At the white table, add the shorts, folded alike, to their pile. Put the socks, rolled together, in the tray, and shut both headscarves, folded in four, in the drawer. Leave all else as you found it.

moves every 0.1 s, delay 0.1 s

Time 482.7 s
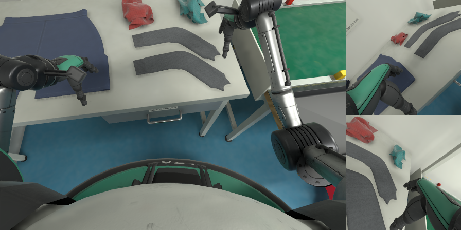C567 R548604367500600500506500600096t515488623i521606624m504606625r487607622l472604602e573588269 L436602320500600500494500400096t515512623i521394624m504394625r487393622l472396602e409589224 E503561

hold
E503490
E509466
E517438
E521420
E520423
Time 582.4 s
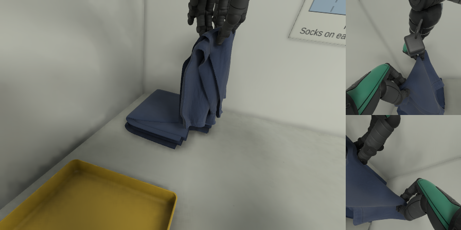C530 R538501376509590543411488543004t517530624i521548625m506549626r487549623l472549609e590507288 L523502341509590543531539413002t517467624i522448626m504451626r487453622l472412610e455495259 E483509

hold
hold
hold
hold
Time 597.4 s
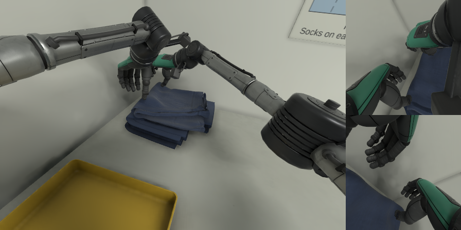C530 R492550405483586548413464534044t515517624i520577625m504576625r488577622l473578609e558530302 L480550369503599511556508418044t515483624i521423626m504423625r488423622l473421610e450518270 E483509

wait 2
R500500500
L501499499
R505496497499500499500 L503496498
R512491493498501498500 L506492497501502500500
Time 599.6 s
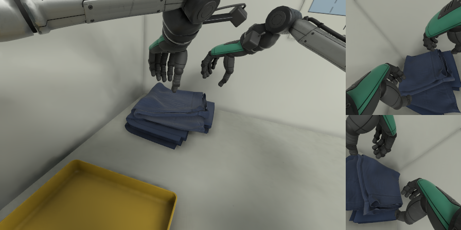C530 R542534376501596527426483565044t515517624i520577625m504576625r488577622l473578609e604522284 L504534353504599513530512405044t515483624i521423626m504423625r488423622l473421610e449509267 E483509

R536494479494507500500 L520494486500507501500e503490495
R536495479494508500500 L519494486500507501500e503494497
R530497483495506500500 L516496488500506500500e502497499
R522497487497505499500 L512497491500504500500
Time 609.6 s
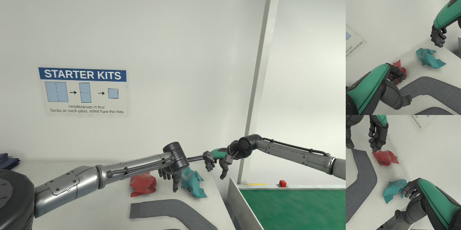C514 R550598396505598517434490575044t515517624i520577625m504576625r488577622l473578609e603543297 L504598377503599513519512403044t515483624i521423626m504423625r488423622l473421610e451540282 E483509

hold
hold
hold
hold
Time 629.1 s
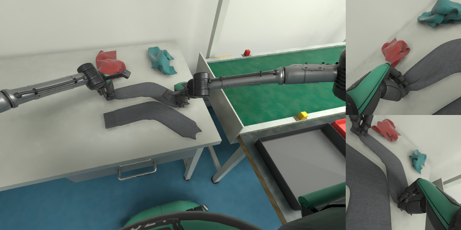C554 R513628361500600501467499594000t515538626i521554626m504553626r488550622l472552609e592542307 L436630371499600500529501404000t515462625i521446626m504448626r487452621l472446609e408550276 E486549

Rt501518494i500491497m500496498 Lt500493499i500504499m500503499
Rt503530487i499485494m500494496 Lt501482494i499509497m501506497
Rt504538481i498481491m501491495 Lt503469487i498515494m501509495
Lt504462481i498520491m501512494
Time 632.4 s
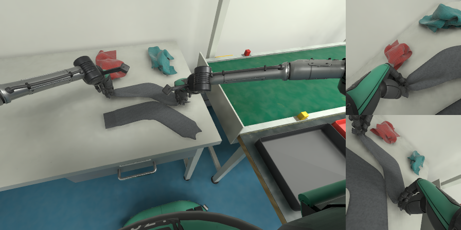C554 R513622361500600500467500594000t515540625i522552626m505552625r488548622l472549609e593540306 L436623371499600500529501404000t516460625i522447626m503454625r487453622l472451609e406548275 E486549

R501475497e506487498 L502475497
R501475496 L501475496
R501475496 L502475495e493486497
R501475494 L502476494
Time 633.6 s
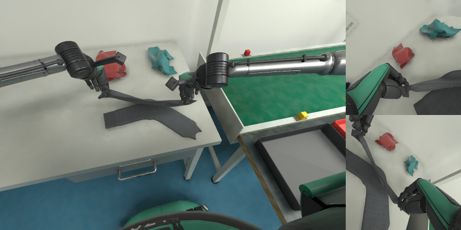C554 R516604346500600500467500594000t515540625i522552626m505552625r488547622l472549609e604533300 L441605356500600501529501404000t516460625i522447627m503454625r487453622l472451609e395539268 E486549

R502499492 L502500492e497496498
hold
R500500500
hold
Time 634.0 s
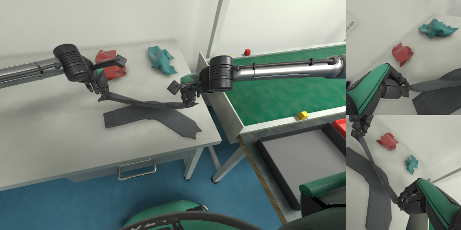C554 R517603342500600500467500594000t515540625i522552626m505552625r488547622l472549609e606533297 L442604352500600500529500404000t516460625i522447627m503454625r487453622l472451609e393538266 E486549

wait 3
L500499500
hold
hold
E507502
E525507
E544511
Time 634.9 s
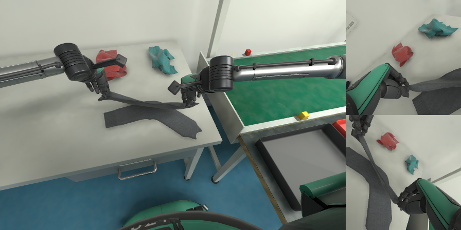C554 R518604342500600500468500595000t515540625i522552626m505552625r488547622l472549609e606533297 L443604353500600500528500404000t516460625i522447627m503454625r487453622l472451609e394538267 E486549

E550513
hold
hold
hold
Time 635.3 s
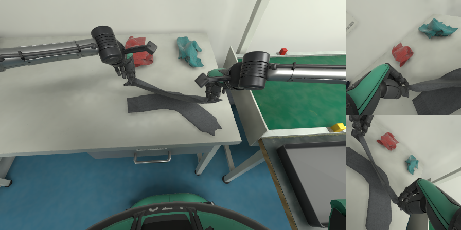C557 R537603338500600500485500599000t515540625i522552626m505552625r488547622l472549609e616532278 L465604362500600500512500401000t516460625i522447627m503454625r487453622l472451609e401537286 E496551

hold
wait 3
R500502497 L500503496
R501506493e502498498 L500506492
R502511487 L500511488
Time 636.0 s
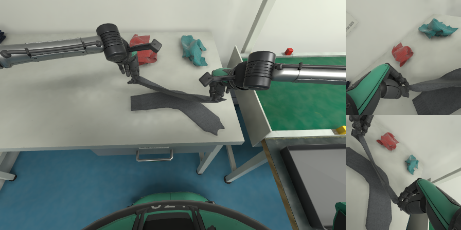C557 R538603338500600500486500599000t515540625i522552626m505552625r488547622l472549609e616532277 L466604362500600500510500401000t516460625i522447627m503454625r487453622l472451609e402537287 E497552

R502513485 L500514486
R502516483 L500517484
R502516484 L500517484
R501517485 L500518486
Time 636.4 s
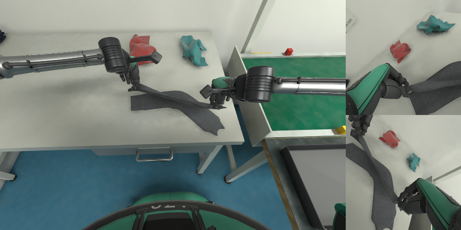C557 R539608332500600500486500599000t515540625i522552626m505552625r488547622l472549609e618534275 L466609357500600500510500401000t516460625i522447627m503454625r487453622l472451609e400539286 E497552

R501519487 L499519488
R501520488 L499520489
R501520489 L499520490
R501520490 L500521491e501507499
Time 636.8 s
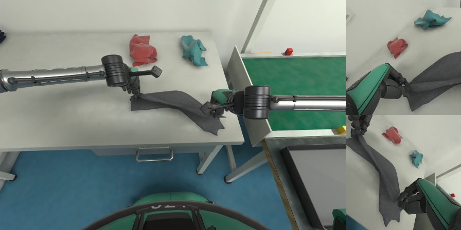C557 R540616327500600500486500599000t515540625i522552626m505552625r488547622l472549609e618537274 L466617352500600500510500401000t516460625i522447627m503454625r487453622l472451609e399543284 E497552

R501521491 L501521493e502506500
R500517494 L501517495
R500513496 L500512496
R500507498 L500507498
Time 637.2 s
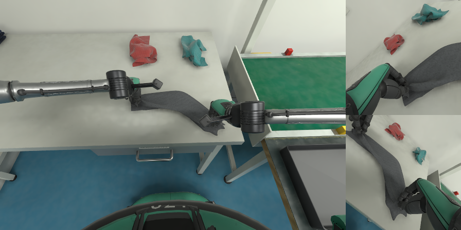C557 R540624324500600500486500599000t515540625i522552626m505552625r488547622l472549609e618540274 L466625349499600500510500401000t516460625i522447627m503454625r487453622l472451609e400546284 E497552

L500503499
hold
hold
R500499499t503531485i497485493m500493496r500502500l500502500 L500500499t503468485i497519492m502505497r500497500l499498500
R501499498t501511494i498500498m499505499r500507500l498511501 L500500498t501487494i499504498m501494500r499489501l498491501
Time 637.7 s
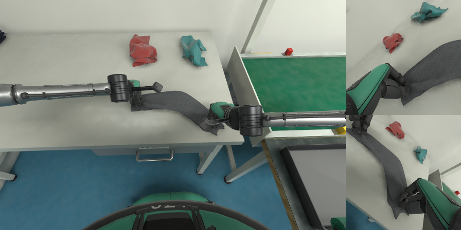C557 R540626323500600500486500599000t515540625i522552626m505552625r488547622l472549609e617541274 L466627348499600500510500401000t516460625i522447627m503454625r487453622l472451609e400547284 E497552

R501499497t500487499i499514500m499514500r499523500l499523501 L500500496t499511499i499487499m501479501r500480501l499479501
R500500497t500477500i501519500m500517500r500524500l500523500 L500499496t498521500i498484499m500477501r500479500l500478500
R500500497t500474501i501520500m500515500 L500499497t499524500i498483499m501482500l502485499
R500500498t500486500i501511500m500511500r501508499l502508499 L500499497t500513500m501490500r501492499l501493499
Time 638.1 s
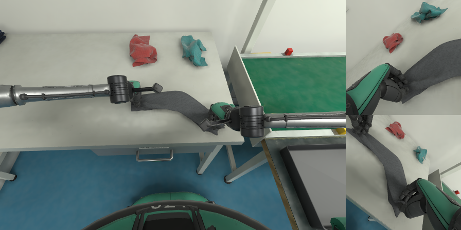C557 R540626322500600500486500599018t515532624i521564626m504564625r487566622l471569610e618541273 L466627347499600500510500401014t515467624i522438626m503437625r487435623l471433610e400547283 E497552

R500499498t500497500i500503500 L500499497t500503500l501497499
R500499497m500502501 L500500496t500499500i500499500m500498500
R500499497 L500500497r500499500
R500500497 L500500497l500499500
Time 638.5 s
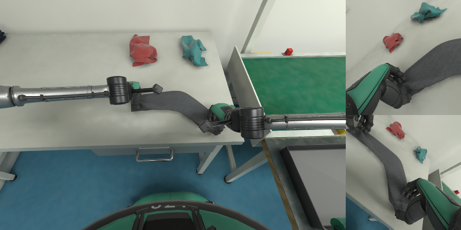C557 R540625321500600500486500599041t515518625i521575626m504575625r488574621l473577609e618541273 L466627346500600500510500401037t515479625i521428625m504427625r488427622l472426609e399547283 E497552

R500500497 L500499497
R500500497 L500499497
L500499498500500499500
hold
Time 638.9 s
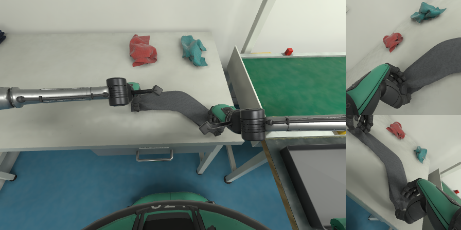C557 R540625320500600500486500599040t515519625i521574626m504574626r488574621l473577609e618541272 L466627345499600500510500401036t515479624i521428625m504427625r488427622l472425609e399547282 E497552

hold
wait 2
R500498500 L500499499
R500494499 L500494499
R501489499 L498488499
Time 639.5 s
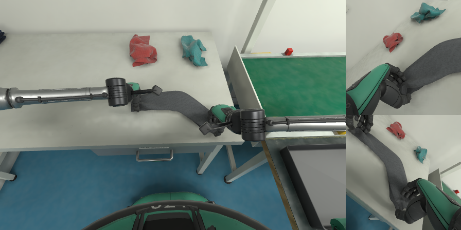C557 R540625320500600500486500599040t515519625i521574626m504574626r488574621l473577609e618541272 L466626345500600500510500401036t515479624i521428625m504427625r488427622l472425609e398547282 E497552

R502484499500499500500e505490495 L494481499500501500500
R502481500500496500500 L489479499500503500500
R502484501500491500500 L483480500500506500500
R502489501500487500500 L477483500500508500500
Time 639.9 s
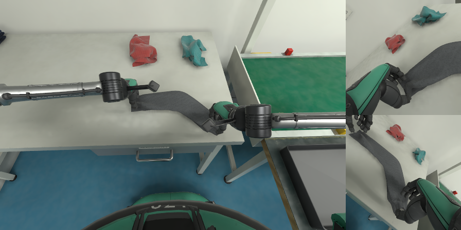C557 R541620320500600500484500599040t515519625i521574626m504574626r488574621l473577609e620538270 L464620344500600500508500400036t515479624i521428625m504427625r488427622l472425609e395544280 E497552

R502492502500485500500 L474486501500509501500e480485480
R502493502500485500500 L473486501500510500500e482485480
R503493502500485500500 L473486502499510500500
R503494502500484500500 L473487501499510500500
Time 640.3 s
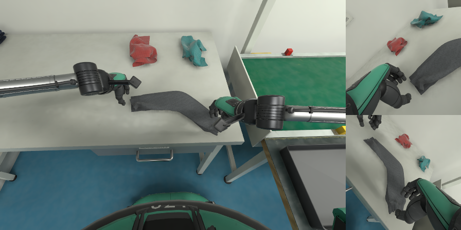C557 R542616321500600500465500594040t515519625i521574626m504574626r488574621l473577609e623536266 L455614345500600501496501400036t515479624i521428625m504427625r488427622l472425609e388539273 E497552

R503493502500484501500 L474486502500510500500
R503493502500484501500 L473486501500510500500
R503492502500485500500 L473486501500510500500
R503493502500485500500 L474486501500509500500
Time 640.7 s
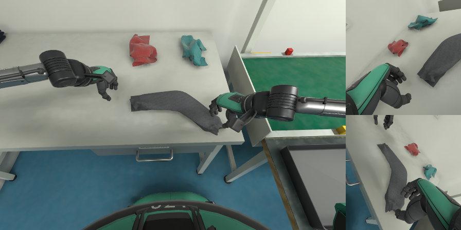C557 R543613321500600500446500584040t515519625i521574626m504574626r488574621l473577609e625534261 L444608345500600500482500402036t515479624i521428625m504427625r488427622l472425609e382535264 E497552

R502494501500487500500 L478489502500508500500
R502496501500491500500 L484492501499506500500
R501497501500495500500 L492496500
hold
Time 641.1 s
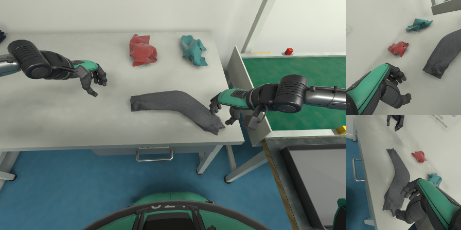C557 R543611322500600500432500573040t515519625i521574626m504574626r488574621l473577609e626532259 L435604346500600500472500404036t515479624i521428625m504427625r488427622l472425609e379533258 E497552

hold
hold
R500504500501500501500t500503500i500498500m500499500r500496500l500496500
R500509499502499502500t501510498i500495499m500497499
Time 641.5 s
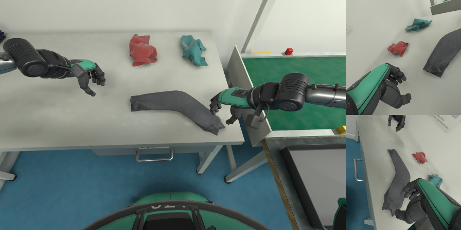C557 R544611322500600500431500572040t515519625i521574626m504574626r488574621l473577609e626532259 L434603346500600500471500404036t515479624i521428625m504427625r488427622l472425609e378532257 E497552

R501515499504499504500t500503500i500497500r500499500l500499500
R501518499506498506500t500507499i500496499m500497499r500499500l500499500
R501521499506498506500t501513497i500492499m500495499
R501522499505498505500t500498500i501500500m500499500
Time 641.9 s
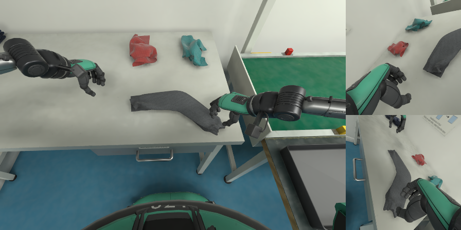C557 R544617322494600506429491570029t515526624i521569625m504571625r488571621l473574609e626534258 L435603346500600500471500404036t515479624i521428625m504427625r488427622l472425609e378532257 E497552

R500522499503499503500i500503501
R500520499t499491502
R500516499
R500512500
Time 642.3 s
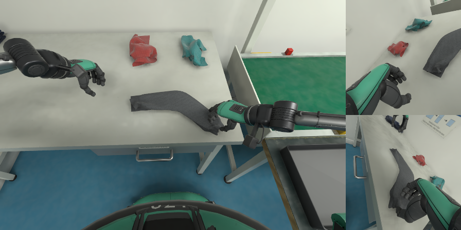C557 R544625322490599510429486569031t515524624i521570626m504570625r488571621l473573609e625537259 L435603346500600500471500404036t515479624i521428625m504427625r488427622l472425609e378532257 E497552

R500507500
hold
hold
hold
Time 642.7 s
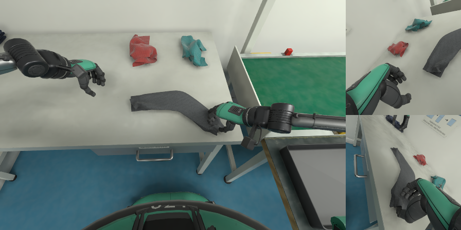C557 R543627322490599510429486569032t514524624i521571626m504570625r488571621l473573609e625538261 L435603346500600500471500404036t515479624i521428625m504427625r488427622l472425609e378533258 E497552

R500505501t501505501i500494500m500496501r499496500l500495500
R500504502
R499505502t501505500i500493500m500495500r500496500l500495500e498499505
R499505503t502508500i500493500m500494500r500496500l500495500e498500505
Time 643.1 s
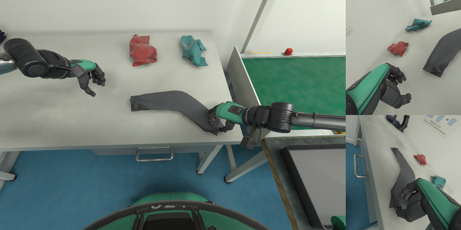C557 R543626322491599509429487569027t514524625i521566626m504567626r487567621l472569609e625538261 L435603346500600500471500404036t515479624i521428625m504427625r488427622l472425609e378533258 E497552

R499505503t501507500i500494500m500494500r500496500l500495500
R500504503t501506500i500493500m500495500r500496500l500494500
R500504503t501507499i500493499m500494499r500496500l500494500
R500504503t501507499i500493499m500494499r500496500l500494500
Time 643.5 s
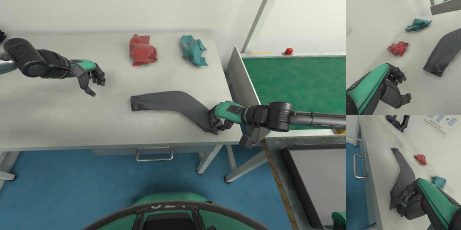C557 R542627323491599509429487569014t514530625i521558626m504560626r487562621l472562609e624537262 L435603346500600500471500404036t515479624i521428625m504427625r488427622l472425609e378533258 E497552

R499504503i500493500m500495500r500496500l500494500
R499503503t500504500m500496500r500496500l500494500
Rt500504500i500494499m500495500r500496500l500494500
R500503502t500505500i500495499m500495500r500496500l500494500
